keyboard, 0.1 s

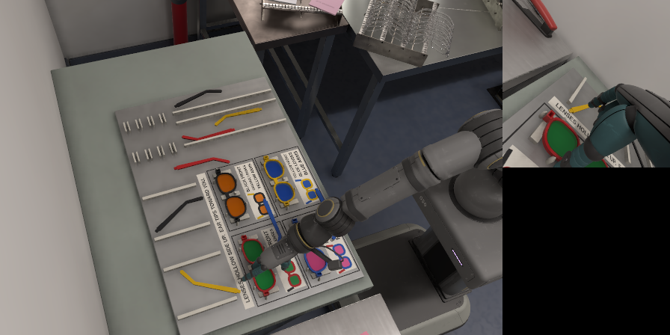R 117 1028 363, -16 98 -6, -92 -17 -35, 60, tips 13 -10 104, 13 89 104, 5 37 62. Base. Camera 1088, 7 85 52, 100 -9 0

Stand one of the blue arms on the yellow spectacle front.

> d6 f1 w5 x1 thumb 0 3 0 index 0 -1 0
